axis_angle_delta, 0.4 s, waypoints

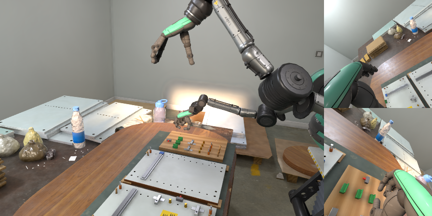R 650 -359 294, 1 -1 -100, 97 -26 1, 9, tips 18 30 106, 18 64 108, 6 44 74, -10 41 66, -21 39 59. L 597 144 768, 0 0 -100, -100 0 0, 96, tips 15 12 123, 21 -106 124, 4 -106 125, -13 -107 122, -28 -104 102. Base. Camera 411 924 884, 26 -91 -33, -96 -28 2

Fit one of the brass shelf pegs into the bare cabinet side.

right position: 0.0 -0.1 -0.1; gripper: 0.9; thumb: 0.0 -0.1 0.0; index: 0.0 0.0 0.0; middle: 0.0 0.0 0.0; ring: 0.0 0.0 0.0; little: 0.0 0.0 0.0
left position: 0.1 -0.2 0.0
base: 0.8 5.2 -8.5
